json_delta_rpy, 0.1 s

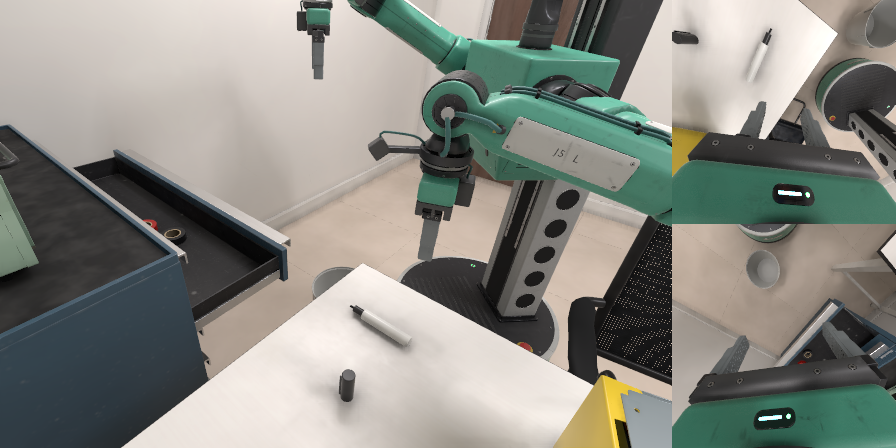R 577 28 1063, 0 0 -100, 0 100 0, 110. L 422 487 896, -1 0 -100, -42 -91 1, 52. Camera 615 941 1218, -9 -84 -53, -100 8 4

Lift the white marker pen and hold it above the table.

{"left": {"position": {"x": 15.7, "y": 5.0, "z": -9.2}, "rotation": {"roll": 0.2, "pitch": 0.0, "yaw": -3.5}}}
